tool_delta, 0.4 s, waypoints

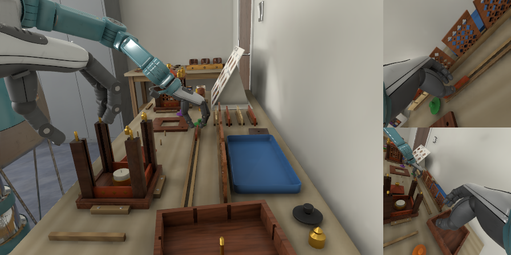R -145 95 300, 5 93 36, 78 -26 56, 47, tips 15 16 124, 24 78 126, 6 78 126. L 2 287 821, 10 99 8, -99 9 8, 16, tips 15 -31 124, 24 -62 126, 7 -62 125. Base. Camera 1153, -2 34 94, 100 5 0

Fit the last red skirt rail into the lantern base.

R500500500500500500501t500500500i500501500m500501500 L501502521500500499499t500500500i500500500m500500500 B500500500
